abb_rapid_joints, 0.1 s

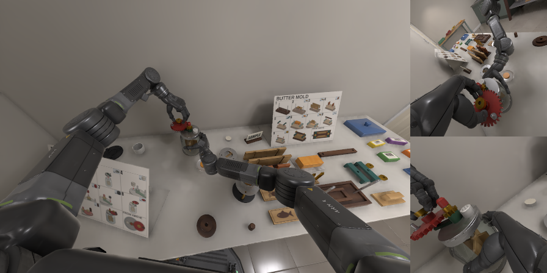R joints 55 5 -95 67 154 41 -4, 576 148 83, 41 83 -38, 90 -44 0, 96, tips 15 -11 122, 21 113 119, 4 112 123, -13 110 120, -28 106 101. L joints 79 26 -66 40 105 -89 -80, 593 210 214, 0 0 -100, 4 100 0, 34, tips 15 -22 124, 23 -71 125, 5 -70 125, -10 -41 60, -22 -39 54. Torso joints 379. Base. Head 7 46. Camera 74 12 652, 69 9 -72, 12 -99 0
T_ROB_R: MoveAbsJ [55.5,4.9,-94.8,66.8,154.2,41.4,-3.9], vmax, fine, tool0;
T_ROB_R: g_MoveTo 96.0;
T_ROB_R: Set_thumb [14.9,-11.3,122.5];
T_ROB_R: Set_index [21.0,113.0,119.2];
T_ROB_R: Set_middle [4.4,112.4,122.7];
T_ROB_R: Set_ring [-12.6,109.8,120.0];
T_ROB_R: Set_little [-28.3,106.1,101.1];
T_ROB_L: MoveAbsJ [79.4,26.1,-65.7,39.9,105.5,-88.6,-80.3], vmax, fine, tool0;
T_ROB_L: g_MoveTo 34.0;
T_ROB_L: Set_thumb [15.0,-21.7,123.9];
T_ROB_L: Set_index [23.2,-71.0,125.2];
T_ROB_L: Set_middle [5.5,-70.4,125.4];
T_ROB_L: Set_ring [-10.1,-40.9,59.6];
T_ROB_L: Set_little [-21.5,-38.8,54.4];
Set_torso [378.7];
Set_base [0.0,0.0,0.0];
Set_head [7.1,45.8];

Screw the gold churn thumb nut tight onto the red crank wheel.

T_ROB_R: MoveAbsJ [55.5,4.9,-94.7,66.7,154.2,41.4,-3.8], vmax, fine, tool0;
T_ROB_R: g_MoveTo 93.7;
T_ROB_R: Set_thumb [14.6,17.1,125.5];
T_ROB_R: Set_index [20.2,102.2,123.2];
T_ROB_R: Set_middle [4.3,100.4,124.5];
T_ROB_R: Set_ring [-12.5,104.5,121.4];
T_ROB_R: Set_little [-28.2,106.4,101.4];
T_ROB_L: MoveAbsJ [79.5,26.0,-65.8,39.5,105.4,-88.7,-80.5], vmax, fine, tool0;
T_ROB_L: g_MoveTo 34.6;
T_ROB_L: Set_thumb [15.1,-21.2,123.8];
T_ROB_L: Set_index [23.2,-71.3,125.2];
T_ROB_L: Set_middle [6.3,-70.9,125.4];
T_ROB_L: Set_ring [-10.2,-40.2,64.1];
T_ROB_L: Set_little [-20.5,-38.8,57.4];
Set_base [0.1,0.1,0.0];
Set_head [7.1,45.6];
